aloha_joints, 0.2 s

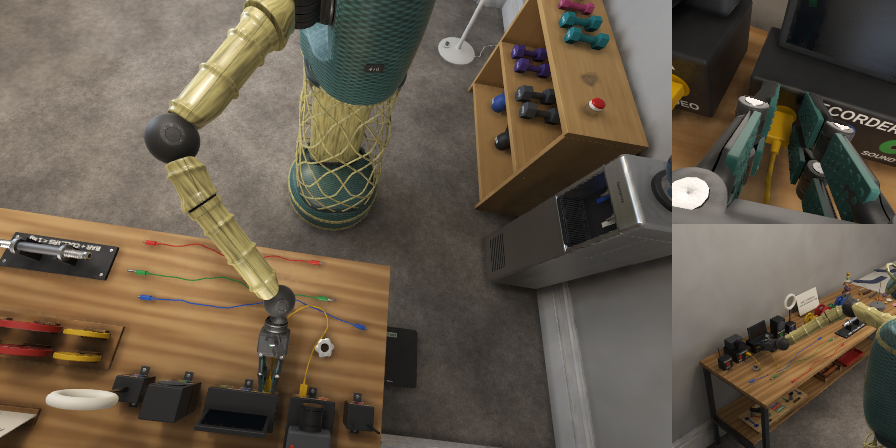R joints 82 39 65 76 8 43 108, 1037 -336 66, 88 -17 -45, -19 -98 0, 20. Torso joints 742. Base. Camera 964 -250 1055, -36 13 -92, 8 99 11
[1.429, 0.680, 1.132, 1.324, 0.146, 0.743, 1.877, 0.18, 0.742, 0.000, 0.000, 0.000]

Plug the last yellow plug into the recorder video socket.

[1.418, 0.661, 1.139, 1.276, 0.126, 0.720, 1.890, 0.06, 0.742, 0.000, 0.000, 0.000]
